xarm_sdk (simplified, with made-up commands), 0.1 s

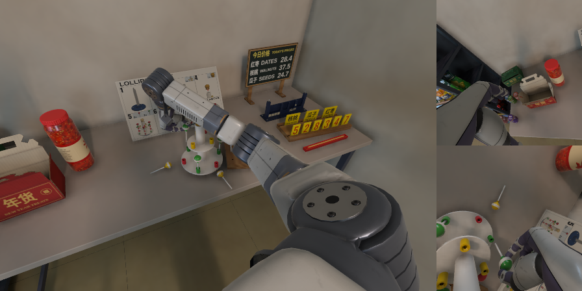R 621 -451 163, -15 -73 -67, 60 47 -65, 12, tips 16 28 125, 16 63 126, 6 45 63, -10 43 56, -22 42 51. L 623 80 547, 0 0 -100, -100 0 0, 96, tips 15 12 123, 21 -106 124, 4 -106 125, -13 -107 122, -28 -104 102. Base. Head -48 42. Camera 106 -62 631, 50 -56 -66, -75 -66 0
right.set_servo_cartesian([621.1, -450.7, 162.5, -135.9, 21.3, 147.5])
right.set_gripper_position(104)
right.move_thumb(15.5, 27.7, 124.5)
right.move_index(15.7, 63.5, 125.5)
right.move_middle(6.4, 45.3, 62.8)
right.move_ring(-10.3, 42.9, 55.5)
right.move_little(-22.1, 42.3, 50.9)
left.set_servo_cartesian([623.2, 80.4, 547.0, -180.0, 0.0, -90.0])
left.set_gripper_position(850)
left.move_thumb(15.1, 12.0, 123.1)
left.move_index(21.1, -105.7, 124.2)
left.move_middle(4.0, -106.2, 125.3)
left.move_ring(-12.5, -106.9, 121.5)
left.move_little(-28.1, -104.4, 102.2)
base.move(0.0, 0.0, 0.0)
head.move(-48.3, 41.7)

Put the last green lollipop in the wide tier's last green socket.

right.set_servo_cartesian([624.5, -453.2, 144.7, -134.8, 21.0, 148.7])
right.set_gripper_position(0)
right.move_thumb(15.7, 37.6, 122.3)
right.move_index(17.0, 53.9, 122.8)
right.move_middle(6.4, 45.4, 62.9)
right.move_ring(-10.5, 43.2, 55.2)
right.move_little(-21.7, 42.3, 50.9)
left.set_servo_cartesian([623.4, 80.0, 547.1, -180.0, 0.0, -90.0])
base.move(0.1, -0.1, 0.0)
head.move(-48.2, 41.7)
